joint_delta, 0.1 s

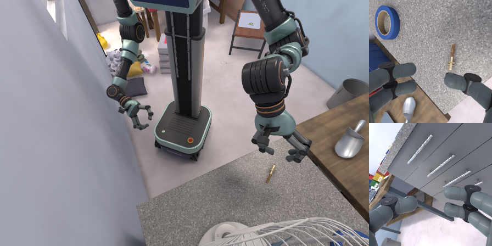R joints -11 -3 74 84 -66 24, 384 3 780, 33 92 -22, 57 -38 -73, 30, tips 0 -24 129, 12 23 131, -12 23 131. L joints 5 46 115 15 -104 82, 472 509 1008, 25 50 -83, -20 -81 -55, 32, tips 0 25 130, 12 -24 131, -12 -24 131. Torso joints 773. Camera 728 348 1455, -50 -23 -84, -36 93 -4

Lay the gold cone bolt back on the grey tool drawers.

done
